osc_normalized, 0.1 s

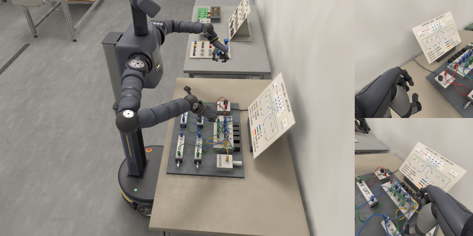R 415 -231 229, -10 24 -97, 89 45 2, 47, tips 16 5 124, 15 89 124, 6 44 74, -10 40 66, -22 39 60. L 441 301 242, -6 -34 -94, -98 17 0, 11, tips 18 -28 106, 18 -66 108, 7 -43 74, -10 -40 66, -22 -39 59. Base. Camera 508 -1379 1250, -16 73 -66, 98 17 -4

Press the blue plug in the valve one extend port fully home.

[0.034, -0.132, 0.021, 0.032, 0.017, -0.101, 0.02, 0.000, 0.000, 0.000, 0.000, 0.000, 0.000, 0.000, 0.000, 0.000, 0.000, 0.000, 0.000, 0.000, 0.000, 0.000, 0.000, 0.000, 0.000, 0.000, 0.000, 0.000, 0.77, 0.000, 0.000, 0.000, 0.000, 0.000, 0.000, 0.000, 0.000, 0.000, 0.000, 0.000, 0.000, 0.000, 0.000, 0.000, 0.000, 0.000, 0.000]
